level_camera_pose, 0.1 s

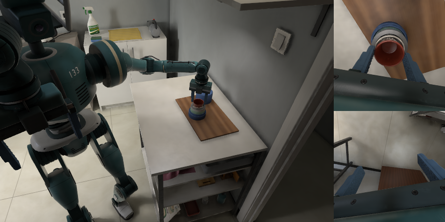R -238 323 275, 0 100 0, 76 0 65, 110. L 179 696 923, 0 100 1, 94 0 -33, 59. Base. Camera 812, 0 64 77, 100 0 0
R441581319500600500576500565110 L545674481500600501594500467059 B500500500

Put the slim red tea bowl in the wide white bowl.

L545676480500600501594500467048
